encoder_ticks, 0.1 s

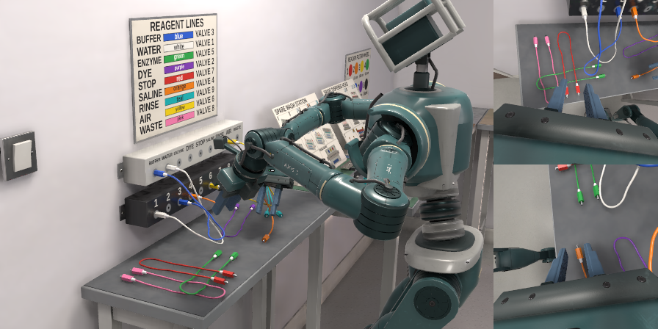R joints 86 16 -98 100 92 -49 -14, 394 108 937, -5 54 -84, 100 8 0, 30. L joints 120 110 -108 130 88 -69 3, 368 395 1040, 55 -20 -81, -34 -94 1, 31. Torso joints 408. Base. Camera -285 1601 1516, 43 -86 -26, -90 -45 1
3021,2235,935,3181,3095,1485,1890,30,3412,3297,824,3529,3055,1264,2076,31,408,0,0,2048

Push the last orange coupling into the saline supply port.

3001,2230,927,3168,3096,1486,1844,30,3412,3297,824,3529,3055,1264,2076,31,408,0,0,2048
